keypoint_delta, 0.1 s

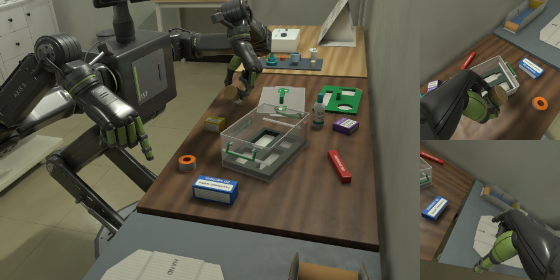R -195 391 681, 0 100 1, 87 0 -49, 72, tips 15 -12 123, 16 105 124, 6 44 74, -10 40 67, -21 39 60. L 45 426 1029, -40 91 -14, -74 -23 63, 23, tips 15 -20 124, 15 -72 125, 6 -45 63, -10 -42 56, -22 -42 51. Base. Camera 1396, -3 49 87, 100 6 0

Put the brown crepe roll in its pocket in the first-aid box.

R499499501496500502504500498t500500500i500500500m500500500r500500500l499500500 L499499501512504491489496510t501492498i502508498m500500500r500500500l500500500 B509472474
